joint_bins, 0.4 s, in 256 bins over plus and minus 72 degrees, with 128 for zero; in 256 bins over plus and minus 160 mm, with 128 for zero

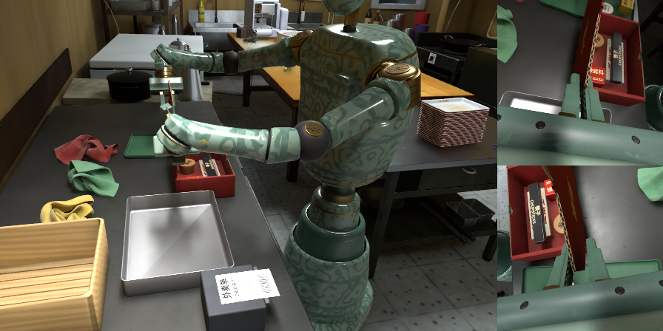R joints 66 49 -48 78 134 -99 -30, 552 -249 179, 9 64 -76, 99 -14 0, 18. L joints 79 19 -61 48 142 -98 -46, 598 73 178, -13 -79 -61, -99 15 1, 4. Torso joints 336. Base. Camera 788 1012 637, -35 -82 -46, -93 37 4

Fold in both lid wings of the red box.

128 128 128 128 128 128 128 1 128 128 128 128 128 128 128 0 128 128 128 128
